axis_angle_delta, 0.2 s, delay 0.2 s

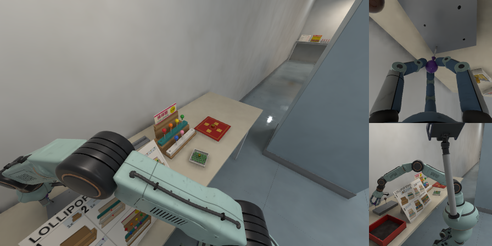R 620 385 98, 39 24 -89, -51 86 1, 20, tips 0 -17 146, 17 10 146, -15 9 146. Base. Camera 32 146 670, 52 -58 -63, -75 -67 0

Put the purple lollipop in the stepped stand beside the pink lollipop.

position: 0.0 0.0 1.6; gripper: 0.5; thumb: 0.0 1.0 -0.5; index: -1.3 -0.7 -0.7; middle: 1.4 -0.7 -0.8
